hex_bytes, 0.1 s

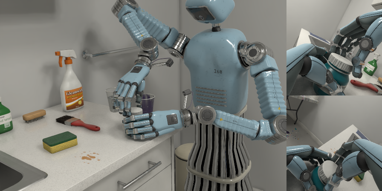R -43 329 1019, -1 100 0, -46 -1 -89, 70, tips 16 56 128, 24 142 127, 7 142 127, -11 137 123, -28 148 106. L -43 380 1013, -74 34 58, 66 19 73, 69, tips 16 -48 128, 25 -134 128, 6 -133 128, -11 -131 123, -27 -130 106. Camera 420, -1 27 96, 100 4 0

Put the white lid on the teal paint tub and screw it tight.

8008008008008008005AC8008008008008008008008008008008008008008008008008008008008008007FC800800800800800800800800800800800800800800800
